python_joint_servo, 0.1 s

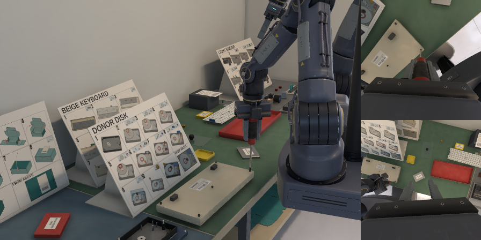R joints 52 -27 26 104 8 73 -39, 327 -328 463, 39 5 -92, 15 -99 1, 38. L joints -79 52 -37 112 24 41 -30, 293 -76 165, 1 -1 -100, -86 -51 0, 29. Torso joints 588. Base. Camera -45 1360 754, 36 -87 -34, -93 -37 -2
right.servo_j([0.906, -0.472, 0.450, 1.818, 0.135, 1.266, -0.683])
right.gripper.move(0.038)
left.servo_j([-1.376, 0.910, -0.643, 1.961, 0.423, 0.708, -0.531])
left.gripper.move(0.029)
torso.move(0.588)
base.move(0.000, 0.000, 0.000)

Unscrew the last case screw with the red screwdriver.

left.servo_j([-1.466, 0.985, -0.768, 1.954, 0.600, 0.769, -0.140])
left.gripper.move(0.000)
